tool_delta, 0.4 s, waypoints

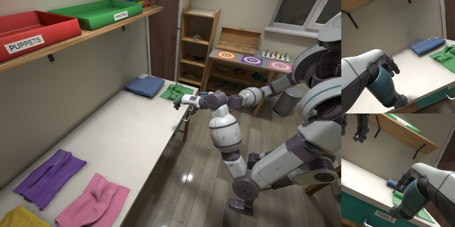R 257 765 940, -68 71 19, -64 -70 31, 59, tips 21 19 153, 30 98 154, 6 99 154. L 114 655 742, -16 95 27, 88 26 -40, 70, tips 21 -13 153, 30 -103 155, 6 -103 154. Base. Camera 1649, 3 68 73, 100 -4 0

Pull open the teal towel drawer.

R482443556469494498489t501511499i500493500m500496500 L500500500500500500499t500500500i500500500m500500500
